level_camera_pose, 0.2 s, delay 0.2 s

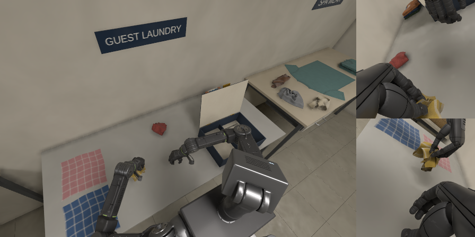R 34 953 430, 11 99 0, -99 11 -4, 24, tips 13 21 105, 17 58 105, 4 57 106, -11 58 102, -23 59 91. L -175 948 390, 0 100 0, -38 0 -93, 0, tips 13 -30 105, 18 -43 106, 3 -42 105, -11 -38 102, -23 -40 92. Base. Camera 1116, 4 77 64, 100 -5 0
R509738358511599500401511496024t500500500i500500500m500500500r500500500l500500500 L456737348500600500462500407000t500500500i500500500m500500500r500500500l500500500 B500500500

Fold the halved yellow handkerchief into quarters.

Rt500499500r500500499 L451720349500600500461500408000t501484495i499510496m501504498r500501500
